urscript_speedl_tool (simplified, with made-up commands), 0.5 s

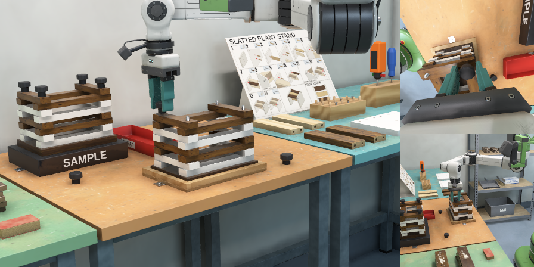R -100 303 1566, 0 100 0, -59 0 81, 38. Base. Camera 1280, -1 23 97, 100 3 0

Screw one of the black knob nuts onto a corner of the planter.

speedl(in_tool([0.000, 0.001, 0.000, 0.00, -0.01, -2.09]), a=5)
rq_move(152)
set_base([0.000, 0.000, 0.000])
